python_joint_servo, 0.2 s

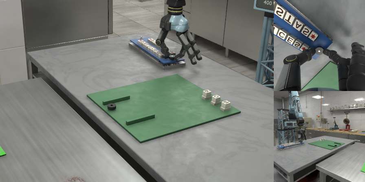R joints 46 41 9 126 -22 14 -121, 466 -311 54, 1 0 -100, -24 97 0, 22, tips 0 -24 175, 30 108 170, 0 21 177, -30 107 170. Torso joints 654. Camera 1883 733 702, -68 -60 -42, -66 75 2
arm.servo_j([0.797, 0.707, 0.160, 2.199, -0.388, 0.249, -2.112])
arm.gripper.move(0.022)
arm.move_thumb(0.000, -0.024, 0.175)
arm.move_index(0.030, 0.108, 0.170)
arm.move_middle(0.000, 0.021, 0.177)
arm.move_ring(-0.030, 0.107, 0.170)
torso.move(0.654)

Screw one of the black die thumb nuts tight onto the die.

arm.servo_j([0.722, 0.706, 0.074, 2.198, -0.180, 0.238, -1.823])
arm.gripper.move(0.006)
arm.move_thumb(0.000, -0.009, 0.170)
arm.move_index(0.030, 0.103, 0.173)
arm.move_middle(0.000, -0.001, 0.168)
arm.move_ring(-0.030, 0.099, 0.175)
torso.move(0.655)
